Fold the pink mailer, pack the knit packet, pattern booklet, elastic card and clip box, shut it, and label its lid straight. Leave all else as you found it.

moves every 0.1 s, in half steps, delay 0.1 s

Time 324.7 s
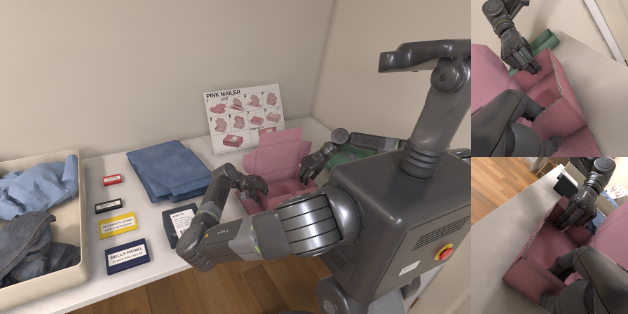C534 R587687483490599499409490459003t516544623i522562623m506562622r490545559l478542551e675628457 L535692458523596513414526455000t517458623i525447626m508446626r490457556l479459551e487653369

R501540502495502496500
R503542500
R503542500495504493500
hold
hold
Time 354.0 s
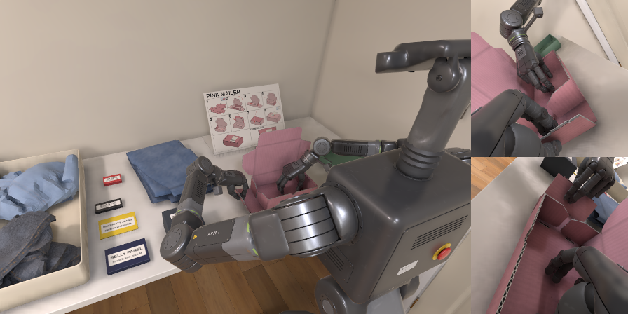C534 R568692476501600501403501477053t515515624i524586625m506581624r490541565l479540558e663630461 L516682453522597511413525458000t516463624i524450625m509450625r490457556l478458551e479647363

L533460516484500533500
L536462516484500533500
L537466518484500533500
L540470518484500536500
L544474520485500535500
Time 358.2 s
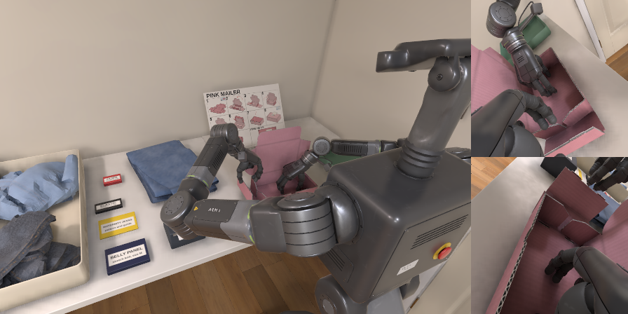C534 R568692476501600501403501477053t515515624i524586625m506581624r490541565l479540558e662630461 L520664454498600499410498457041t515481624i524426625m507425625r490460566l479461559e477634378

L457506481516500464500
L458508483516500464500
L461512483516500464500
L467516484515500465500
L472522488516500464500
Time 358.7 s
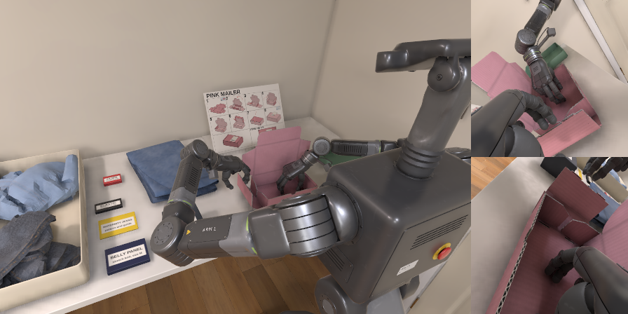C534 R568692476501600501403501477053t515515624i524586625m506581624r490541565l479540558e663630461 L511666450528595513414531459041t515481624i524426625m507425625r490460566l479461559e474641363

L479530491516500464500
L484542494516500464500
L489554495516500467500
L494568499514500468500
L508562504510500476500
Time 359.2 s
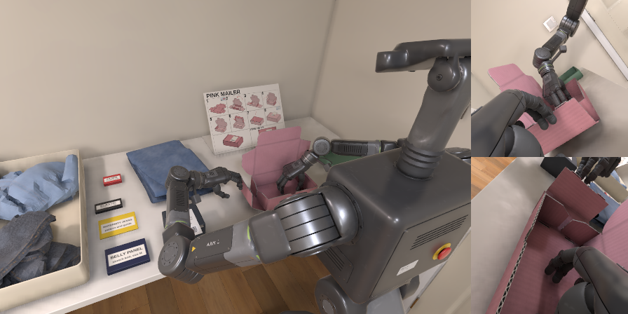C534 R568692476501600501403501477053t515515624i524586625m506581624r490541565l479540558e663630461 L507675448554580526428560465041t515481624i524426625m507425625r490460566l479461559e480650357

L529538514
L547512521
L553496523501500502500e510508507
L552490522e507506507
L551486523e507506510
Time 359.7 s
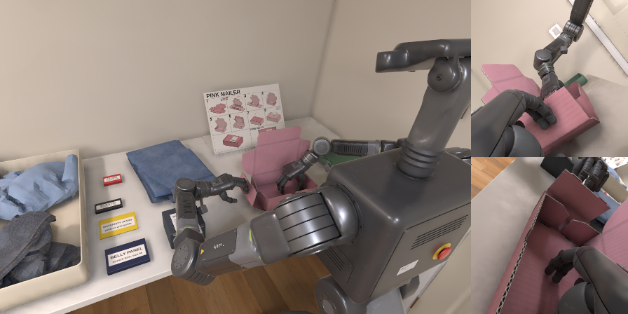C534 R568692476501600501403501477053t515515624i524586625m506581624r490541565l479540558e663630461 L516681452560574529433567468040t515481624i524426625m507426625r490460566l479461559e486656359

L551484523e511506512
L551484523
L551484523
L551488523
L551492523
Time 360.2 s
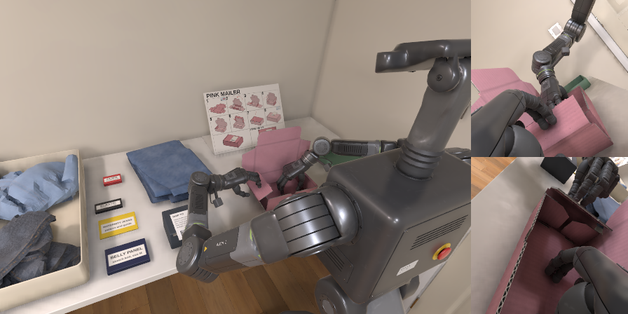C534 R568692476501600501403501477053t515515624i524586625m506581624r490541565l479540558e663630461 L527677457560574529433567468040t515481624i524426625m507426625r490460566l479461559e489657362

L551498523i500499500
L543504519497498507500
L531512512489500520500t500497500i500502500m500501500
L520516508485500530500t500492500i500504500m500503500r500500498l500499498
L515516507482500537500r500500497
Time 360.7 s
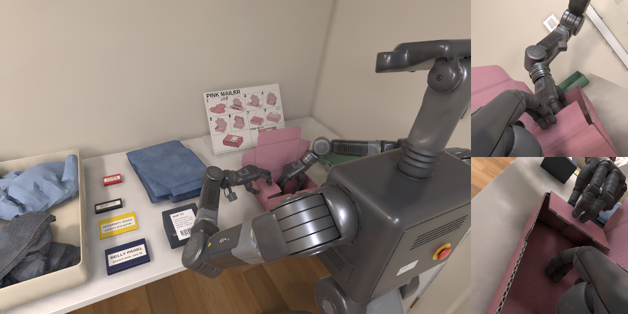C534 R568692476501600501403501477053t515515624i524586625m506581624r490541565l479540558e663630461 L537678461554580526428560465041t515481624i524426625m507425625r490460566l479461559e491658367

L512516506482500537500m500503499l501500497e477466526
L512516506482500537500t501495499i499502499r500500497l501499498
L511516505482500537500r500500497l501499498
L511514505482500537500t501498500i500499500m500499501l500500498
L507514503484500536500t501499500r500499498l500500498
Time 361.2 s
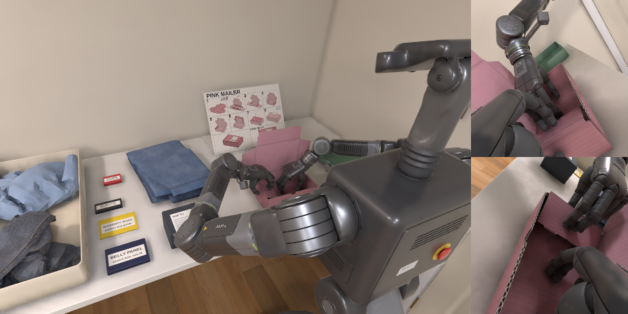C534 R568692476501600501403501477053t515515624i524586625m506581624r490541565l479540558e663630461 L537682461526596513414529458034t515478624i523430625m507429624r490460561l479460556e486650373

L504514502484500536500t501500500m500498501l500500499
L501512502486500529500t500501500i500499500r500499501l500500501
L501506502493500517500i500499500
Lr500500502l500501502
L498500501498500501500r500500502
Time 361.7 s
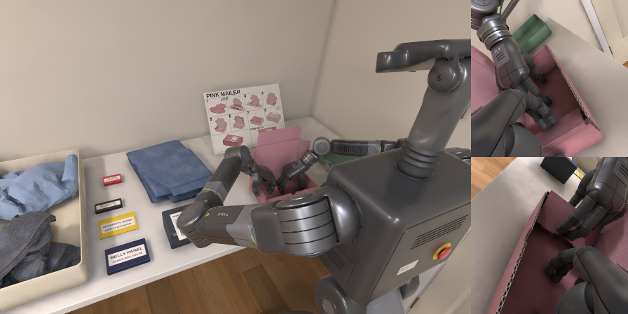C534 R568692476501600501403501477053t515515624i524586625m506581624r490541565l479540558e663630461 L538684461505600503410505456038t515480624i524427625m507426625r490459561l478460555e486645381

Lt500501500l501500502
Lr500500502
Lt500498500i500499500r500501503l500500503
L498504501500504500500t500495500
L498506504500506500500
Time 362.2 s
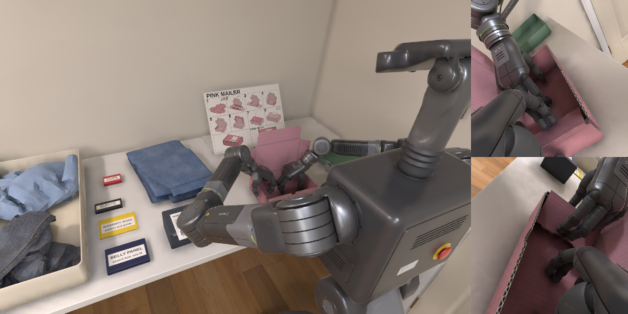C534 R568692476501600501403501477053t515515624i524586625m506581624r490541565l479540558e663630461 L537684461505600502410505457038t515480624i524427625m507426625r490460565l479461559e486644381

L498508504500506500500t500496500
L497508502t500494499i500503500m499504499
L496510501502502499500t500495499i500504500r500500499l501500499
L494510499500500497500t500495499i500504500m500505499r500499498l501500498
L494508499502500496500t500495499i499505499m500504499
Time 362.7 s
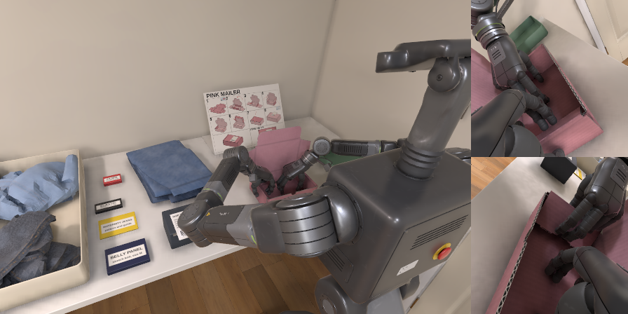C534 R568692476501600501403501477053t515515624i524586625m506581624r490541565l479540558e663630461 L537686462505600503409506460032t515475624i524428625m506428625r490460565l479461559e487645381

L492510499501498494500t500494499m500504499r500500498l500500498
L489512495501498494500t500492498i499505499m500504499
L487514495501498494500t500491498m500505499r500501498
R510520497 L484516494503500493500t500490498i500505499r500501498l500500499
R513516498 L481516494501498492500t501489498i500506499m500506499
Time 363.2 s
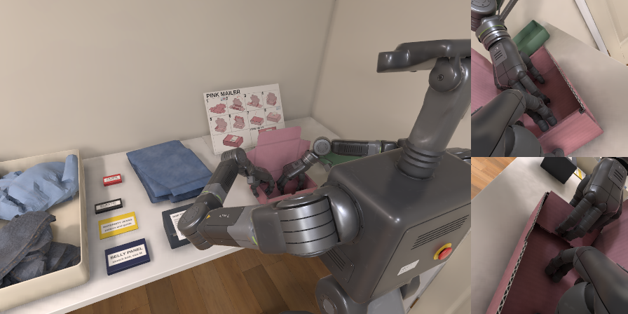C534 R568692476501600501403501477053t515516624i524587625m506582625r490541565l479540558e662630461 L537687462509599505409510461030t515474624i523429625m506429624r490458563l479461557e487646380

R512512496 L481518494503498490500t501488498r500501499
R510508497 L480520492502496489500t501486497i499506499m500506498l500499499
L480520492504496488500
Rt500498500r500499501l500500501 L481520494501496487500t501484496i499507499m500507498r500502500
L484520494500496490500t501483495i499508498r500502500l500500499
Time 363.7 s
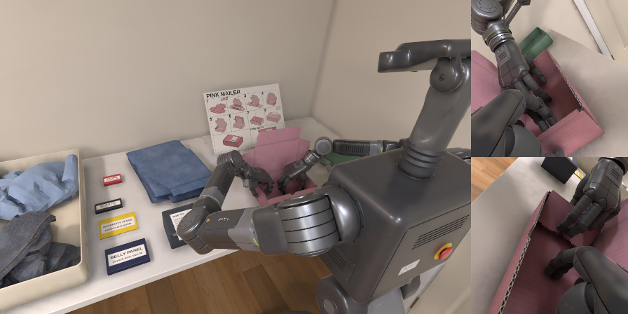C534 R570692476501600501403501477060t515511625i524584625m505589625r490541565l479540558e664629461 L536687461515598508409517462029t515474624i523430625m506430624r490455563l478460556e486647377

Rm501494501 Lt501482495m499508498r500502500
Ri500500501m501493501l500499501 L485522496t502481495i499508498
Lt502480494i499508498m499508497
Rm502492500 Lt502479494i499508498r500503499
Rm501492500 Lt502478493i499509498m500508497l501500499
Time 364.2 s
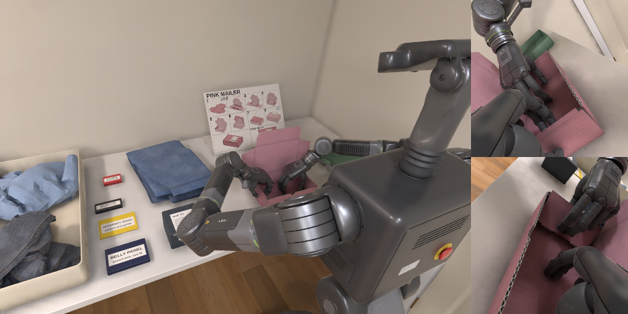C534 R570692476501600502403501477061t515510625i524584626m506587625r490540566l479539560e663629461 L536687461517598509409519462026t515473623i523432625m506432624r489454563l478460555e486648376

Lt502477493m500508497
Ri500499500 Lt502476492i499509498m500509497
Rm500498500 Lt502475492r501503499
Rm500499500 Lt503474491i499510497m500509497l500499499
Lt503473491
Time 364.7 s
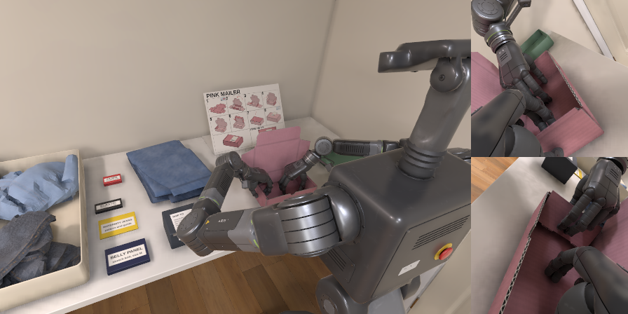C534 R570692476501600501403501477059t515509625i523585626m507581625r490540566l479539560e664629461 L536687461516598509409519462024t515473623i523433625m506433624r489453563l479460554e486648376

Ri500499500m499500500 L486516498t503473490i499511497m500510496r500503499
Rm500501500 L485510496499496491500t503472490
Ri501498499m500501500 L484506494499496488500t503471489i499511497
R503510498 L482502496501496484500t503470488m499509496l500500499
Ri501496500m500501501 L487506495t503466486i499514496m499512496
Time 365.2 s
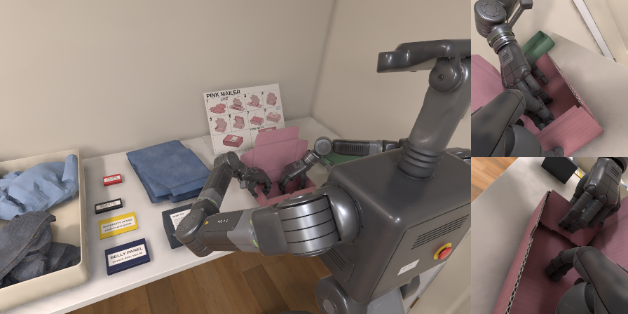C534 R569692476501600501403502477060t515509625i524586625m507583625r490540566l479539560e663629461 L534686461519598510410521462020t516471623i523436624m506436623r489453562l479459553e486648376

L495514496t502468487i499516495m499513496r500502500
L499522498t502469486i498518494m500515494r500501500
Rm500502501 L502530499t502467485i498518493m499516493
Rm500502501 L504536499498498497500t503465484i498517494r500501500l500499499
Ri499498501m500502501 L506544501t504464483
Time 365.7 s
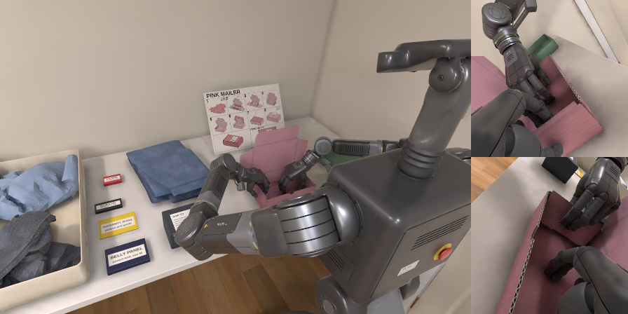C534 R570692476502600502403502477059t515509625i524584625m506583625r490540566l479539560e664629461 L534686461522597512411525462015t517468623i523437624m506438623r489453561l479459552e486649374

Rm500503501 L506548501t504463481m500515493r500501499
Li497517493
hold
R499502506500500500500i501499500 L499502506500500500500
hold
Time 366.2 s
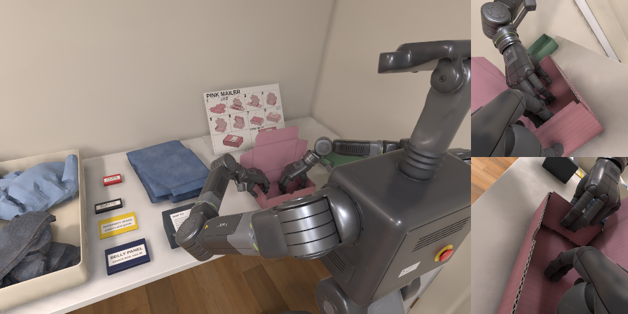C534 R570692476502600502403502477059t515509625i523583626m506584626r490540566l479539560e664629461 L534686461521597513411525462014t517468623i524438624m506439623r489453560l478458551e486649374

Rm501503500
Ri500501499
hold
L503502500499498496500t503467484i498516494r501501499
R502508499i500501500 L500502497497496490500t502473489i498513496m499511495
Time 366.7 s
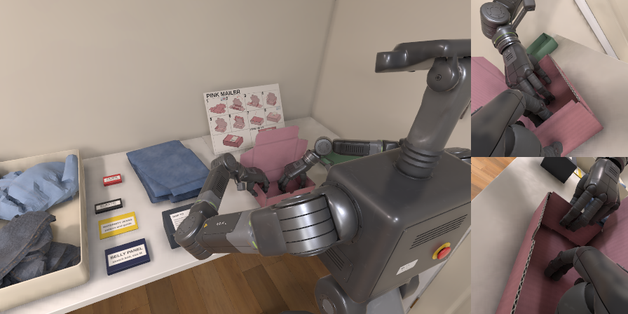C534 R570692477501600502403502477060t515509625i524583625m507585625r490540566l479539560e664629461 L533686462521597513410524463013t517466622i523438624m506439623r489454560l478458551e486649374

R502514499 L497504495498492480500t501477491i498510496m499509496
R503516498m500501501 L495504493499492478500t501480493i498509497m500508497r500501499
Ri500501501 L495508493501496484500t502482494i499508497m500507497
Rm499501501 L497516495500498490500t502483495i499507498
Ri500502501 L500524497t502484495i499506498
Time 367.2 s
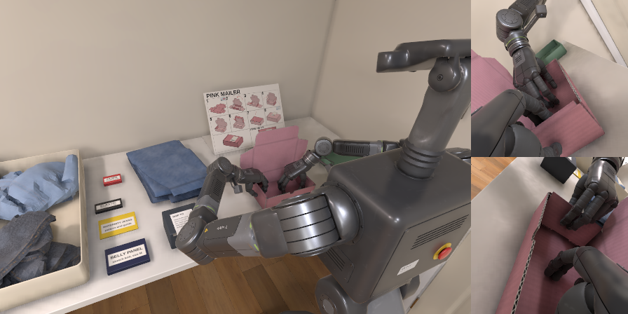C534 R569692477500600502403501477059t515509625i524583625m507585625r490540566l479539560e664630461 L533686461531594515415534460014t516467623i523438625m506437625r489454559l478458551e487651372

R503516498 L503534498t502485495m500507497
Rt501500499 L504540499t501485495i499505498m500505497
L504544499
Ri501503500 L506546498t501485496r500502499
Ri501504500 L506546498
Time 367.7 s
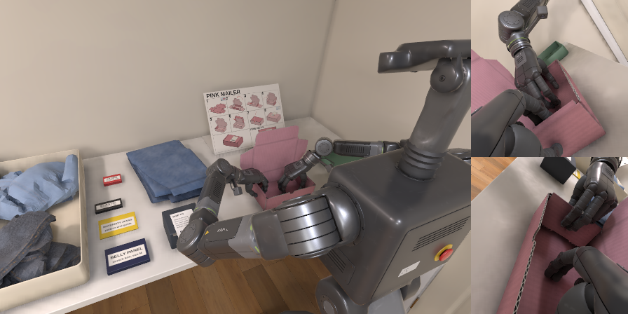C534 R569692476500600502403500477059t515509624i523582625m506584625r490540566l479539560e664630461 L534686462531593518415536460015t516468623i523438624m506438624r489454559l478458551e487652372

hold
R499502506500500500500t500500501 L498502504500500500500t501485496m499504499
Ri502505501 Li500504499
Ri502505500 Li500505499
Ri501500500 Lt500488496i500507498m500506497r500501498
Rt498501500i499498500
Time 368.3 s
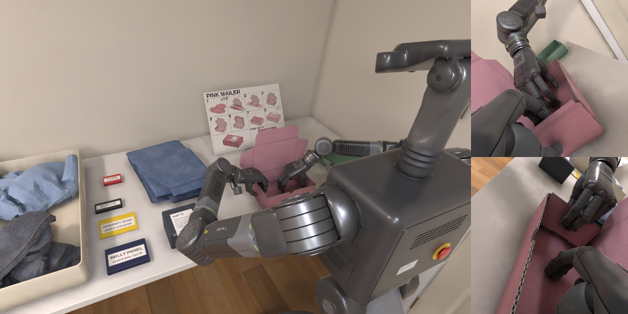C534 R569692477499600502403500478062t516508625i524587626m506585626r490540566l479539560e664630461 L533686462530594518415535461015t516467623i523436625m506436625r489455558l478458551e487652371

R502506499 L503502500497500500500t501481493i499510497m500510496
R502514499i499498500m501500500 L504502502492500506500t503468485i497516494m499515493r500501499
R502522499 L507502503489500513500t504464481i497518493m499517491
Rt498502500 L508500501486500515500t505463481i497519493m499518491r500501499
R504522499i499499500 L510500503484500519500
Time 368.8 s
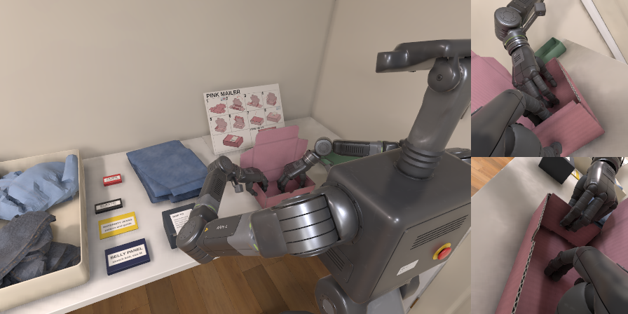C534 R569692477499600502403499478062t516507624i524585626m506585625r490540566l479539560e664630461 L533686462526595514414530460012t516466623i523439624m506438624r489456557l478458551e487651373

Rt498504500 L512500504481500526500
Rt498505500 L512500504482502533500
L512502504482502537500t506463480i499515493
Rt498506500i499500500 L512504504482500537500m499513494
Rt498507500 L512506504483500539500
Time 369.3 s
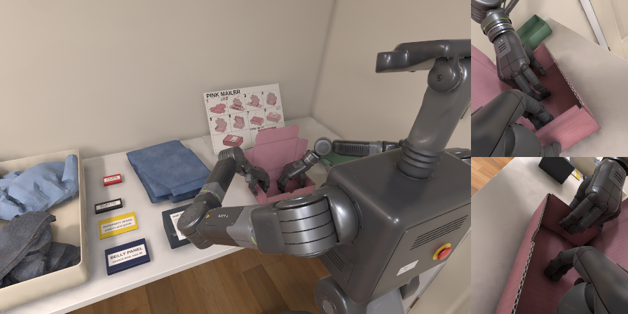C534 R568692477499600502403500478062t515506624i524584625m507584625r490540566l479539560e664630461 L534687462504600501409504458007t515465623i522442623m506442622r490457556l478458551e487645381

L512508504483500539500i498512495m500511495
Rt498507499 L510510503483500539500
Rt498508499m499500500 L508512501482500537500
R504522499 L507512500482500537500t505463479i498509497m499509496
Rt498507500 L507512500484500533500
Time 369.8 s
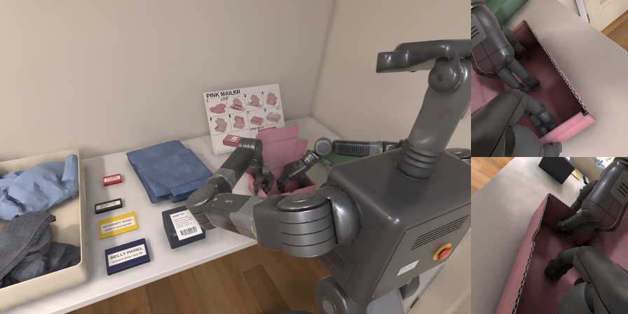C534 R569692477499600502403499477061t515508624i524584625m506585625r490540566l479539560e664630461 L534687463474596487414471459004t516464623i522446622m506444621r490457556l478458551e491638393

L504510499
hold
Rt500506501
Rm500500501 L503508500496500508500
hold
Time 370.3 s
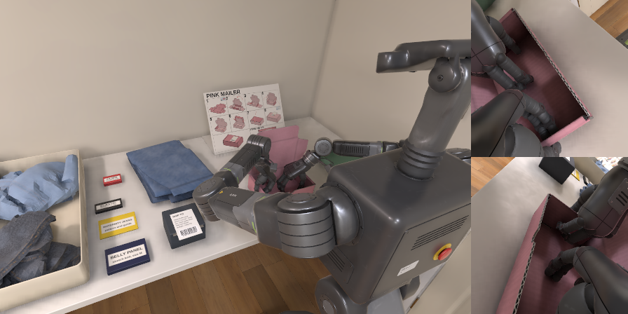C534 R569692477499600502403499477060t514509624i523584625m506584625r490540566l479539560e664630461 L534688462463591482417459461006t515465623i521445622m505443621r490457556l478458551e494636397

hold
Rt501506500m501500500 L503506500500500500500
L503506500503500493500
L503504500504500488500
L503504500505500487500
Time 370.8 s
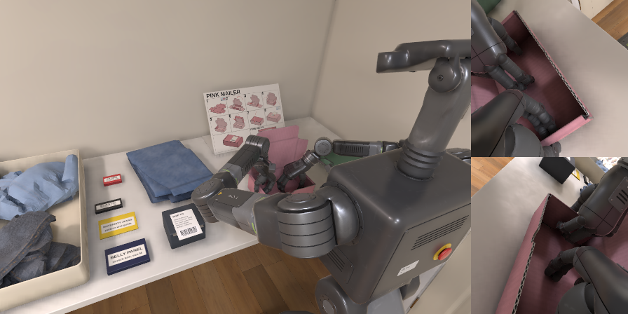C534 R569692477499600503403500477059t514510624i524584625m506584625r490540566l479539560e664630461 L534688462466593484416463460005t515464622i521445622m505443621r490457556l478458551e493637396

L502504499507500485500
L502504499507500483500e484508477
Rt501505501m500500501 L500502500508500480500
L502502499508500480500
L500502500511500475500
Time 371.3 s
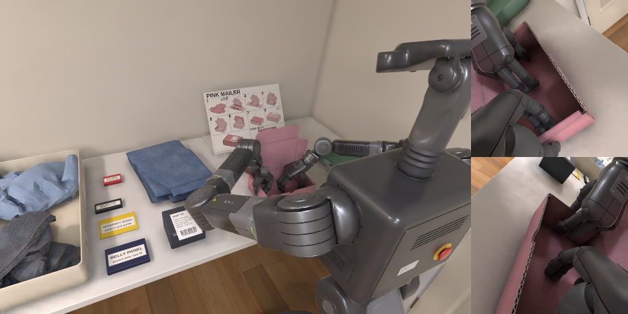C534 R569692477499600502403500477059t514510624i524584625m507584625r490540566l479539560e664630461 L533687462480597490412478458004t515463622i521445623m505444622r490457556l478458551e489639390

Rt501505500 L499504498514500468500i499511495m500509496
Ri500500501 L498504497517500461500
R506518498 L496506498517500461500
Rm499501500 L495512496515500460500
R504516499 L495518496514498461500
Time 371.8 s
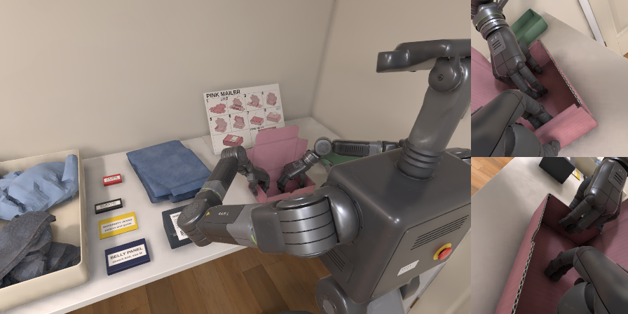C534 R569692477499600503403500477059t515510625i523584626m507584626r490540566l479539560e664630461 L533687462505600503409505458003t515463622i521445623m505444623r489456557l478458551e486645381

Ri500499500 L496526498509496471500t506464480
Rt502503500 L500534500501496484500t505466482i499511495m500510494r500501499
L503540500
L506544501
Rt502502500
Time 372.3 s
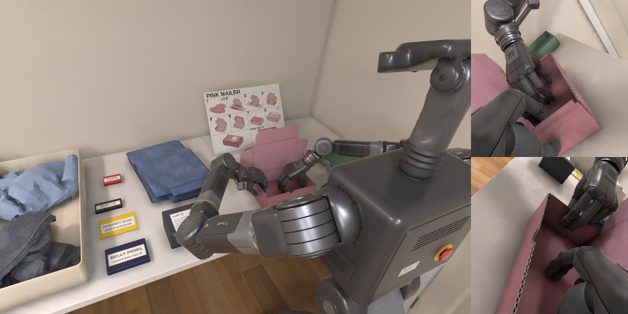C534 R569692477499600503403500478059t514511625i523585626m506585626r490540566l479539560e664630461 L533687462521597512411524460003t516463622i521445623m506445623r489455558l478458551e487649375

Ri501499500 L504546499
R503514500i501499499
Rt503502500i501499499
R499502506500500500500m500499500 L499502506500500500500
hold
hold
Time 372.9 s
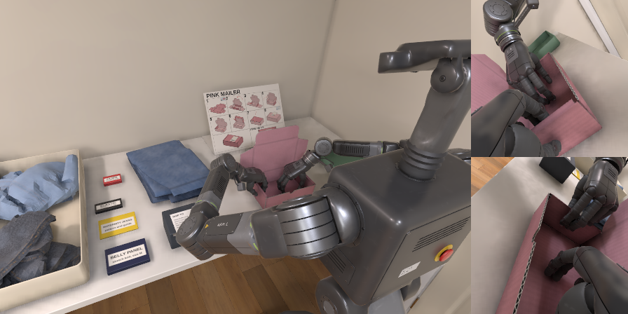C534 R569692477499600503403500477059t514510624i524584625m506585625r490540566l479539560e664630461 L533687462519597513411523461003t516463622i521444623m506444623r489455558l478458551e486649375

Rt502501500i500501501m501500500 Li499513494m499512493
hold
L502504499497498495500
R500506497t500501500 L503510500493498493500
R500510497m499500500 L504516499490498490500
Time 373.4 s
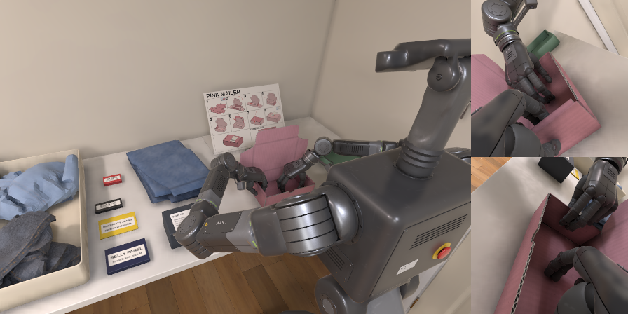C534 R569692478499600503403500478058t517510624i524584626m507584625r490540566l479539560e664630461 L533687463520597513411523461003t516462622i522444623m506444623r489455558l478458551e486649375

R500512497 L504526499491496491500
R502514499t499501500 L504532499
L504534499492498496500
Ri501502500
Rt500501500i501502499
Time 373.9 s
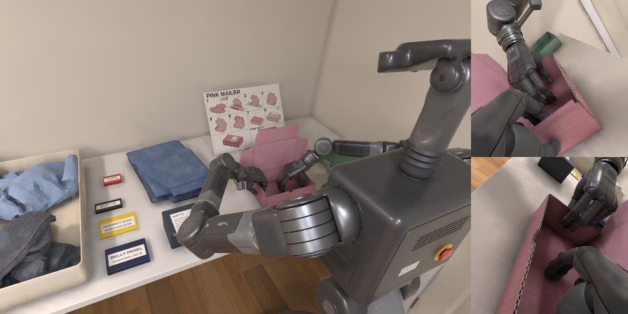C534 R568692478498600503402499478059t516510624i523583626m506584625r490540566l479539560e664630461 L533687463522597513412525460003t515463622i522444623m506444623r489455558l478458551e487649376

hold
hold
Rt500501500i500502500 L504536499t504471485i499509496m499508495
Ri500500501m501500500 L504540499t504474488i499507497m500507496
L504544499t503476489i500506497m500506496
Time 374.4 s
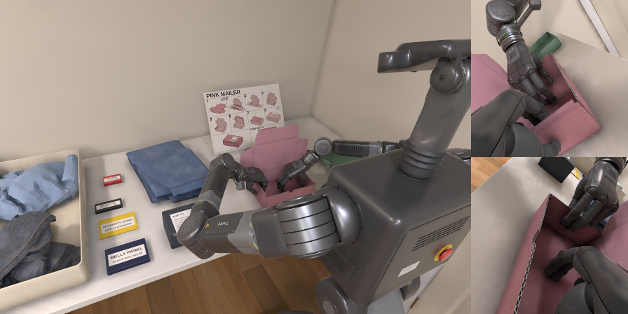C534 R568692477499600503402500478060t515509624i524585625m506584625r490540566l479539560e663630461 L533687463522597513412525461004t515463622i522444623m506444623r489455558l478458551e487649376

L504546499t503477491i500505498m500505497
L504548499t503478491
R501514502 L506548501t503479491m499504497
Ri500499500 L506550501t502479492i499504498
R499502506 L499502506500500500500
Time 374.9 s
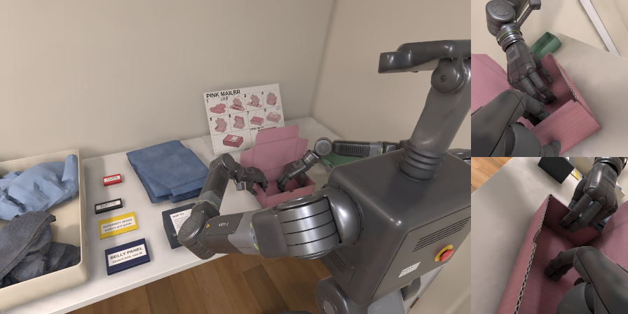C534 R568692477498600503402499478060t515509624i524585625m507584625r490540566l479539560e663630461 L533687463522597513412526461004t515463622i523444623m506444623r489455558l478458551e488649376

Rt500502501 Lm500504498
R501502504500500500500
Lt502482493i499508497m500507497
hold
R502506499 L504502499495498496500t503475488i499512495m500511494
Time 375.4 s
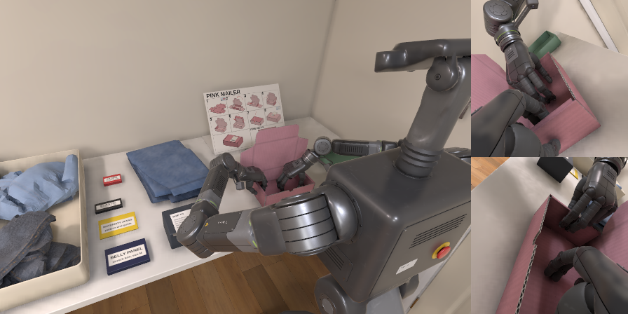C534 R568692478499600503402500478060t515509625i524584625m507584625r490540566l479539560e664630461 L532687464521597514411525461005t516461622i522442624m506442623r489455558l478458551e487649376

R502510499t501502500 L504502499492498496500t504469483i498515493m499514492
R502514499 L504504499489498495500t505466482i498517493m499516492
R502520499
R502522499t501503500i500501500 L504508499t506466481
R503522498 L504512499t506465481
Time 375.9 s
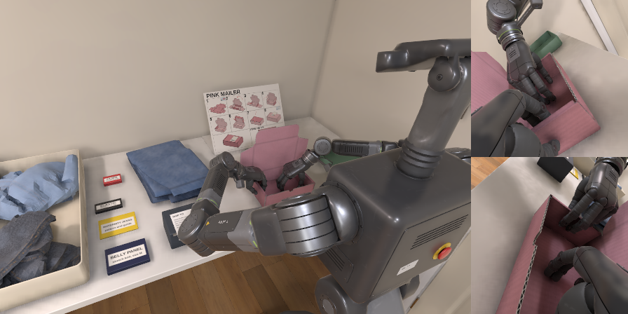C534 R568692478499600504402500478061t515508625i524583625m507584625r490540566l479539560e663630461 L533687464522597511412525460003t515462622i524443624m504443623r489455557l478458551e488649377

Rt501504500 L504518499m501515491
R505522497t501505500i499502500 L504524499
Ri499503500 L507530500
R504522495i500503500 L508534501t506464480i496515493m505514492
R504522495t503505500 L508538501
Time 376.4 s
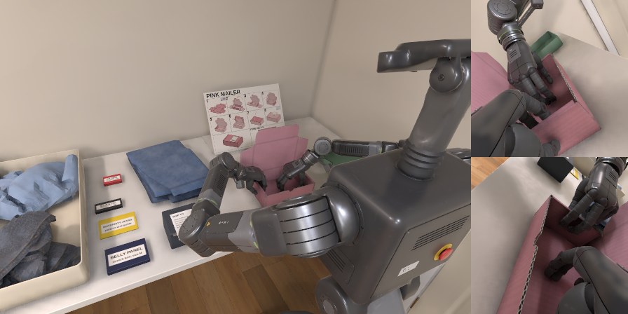C534 R568692478499600504402500478061t514508624i523583625m507584625r490540566l479539560e663630461 L533687464523597512412525460003t515462623i524444624m500444623r489455557l478458551e488649377

hold
Rt504506500i501503501
Ri502503501
Rt505506500
Rt504506500i502504500 Lt505466481m496513493
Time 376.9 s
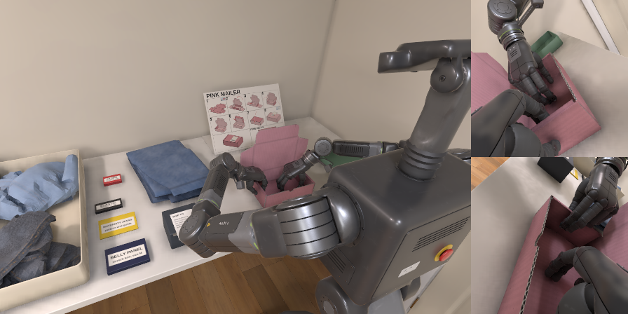C534 R568692478498600504402499478060t514508624i522583625m507584625r490540566l479539560e663631460 L533687464522597513412525460003t515462623i522444624m509444623r489455557l478458551e488649377

Lt504471486i499511495m496510495
Rt504505501i502505500 Lt503475489i500509496m497508496
Ri502504500 L508540501t503478491i500508497m498507497
L508542501t503479492i500507498m499506497
Lt503480492i499506498
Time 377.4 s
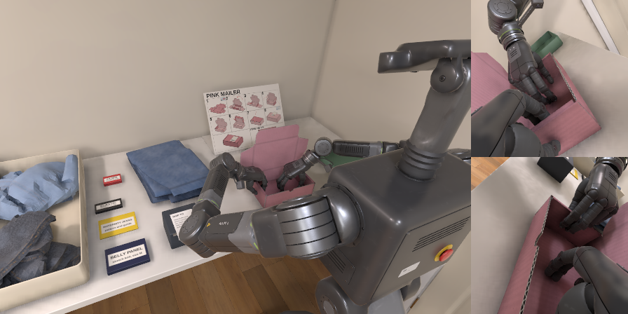C534 R568692478498600504402499478059t514510624i524585625m507584625r490540566l479539560e663631461 L533687464522597512412525460004t515463623i523444624m506443623r489455557l478458551e488649377

L508544501t502481493i499505498m500505497
L510546500t502482494m500505498
Ri501502500 Lr501501499
R499502506500500500500 L499502506500500500500t502482494
Rt505504500
